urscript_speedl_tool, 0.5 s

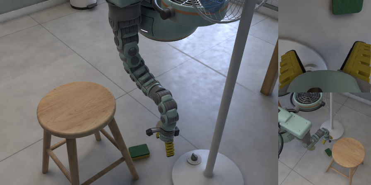R 113 1114 916, -8 100 -5, -34 2 94, 85. Camera 1204, 0 65 76, 100 1 0

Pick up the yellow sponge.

speedl(in_tool([0.148, 0.092, 0.050, -0.06, 0.64, 0.06]), a=5)
rq_move(8)
